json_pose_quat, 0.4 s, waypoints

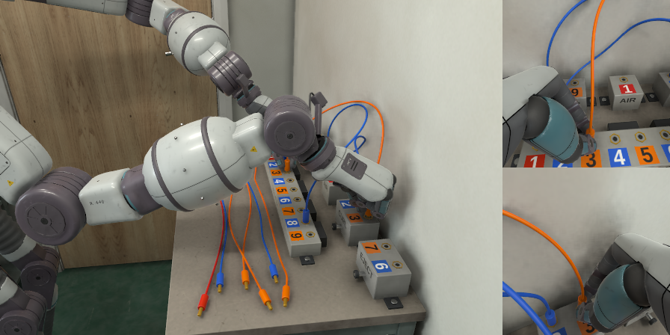R 876 -399 920, 32 34 -89, 70 -71 -2, 0, tips 21 44 153, 24 70 156, 8 56 79. L 785 -137 900, -1 -46 -89, -99 -12 7, 0, tips 20 -44 154, 24 -70 156, 9 -56 79. Camera 537 -1015 1372, 16 87 -47, 98 -19 -2
{"right": {"position": [0.876, -0.399, 0.920], "rotation": [0.101, -0.900, -0.365, -0.217], "gripper": 0.000, "thumb": [0.021, 0.044, 0.153], "index": [0.024, 0.070, 0.156], "middle": [0.008, 0.056, 0.079]}, "left": {"position": [0.785, -0.137, 0.900], "rotation": [0.182, 0.731, -0.639, 0.155], "gripper": 0.000, "thumb": [0.020, -0.044, 0.154], "index": [0.024, -0.070, 0.156], "middle": [0.009, -0.056, 0.079]}}

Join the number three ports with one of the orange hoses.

{"right": {"position": [0.878, -0.397, 0.902], "rotation": [0.102, -0.903, -0.365, -0.205], "thumb": [0.024, 0.071, 0.143], "index": [0.030, 0.043, 0.144]}, "left": {"position": [0.785, -0.137, 0.883], "rotation": [0.197, 0.731, -0.635, 0.154], "thumb": [0.024, -0.074, 0.142], "index": [0.030, -0.040, 0.143], "middle": [0.009, -0.055, 0.079]}}
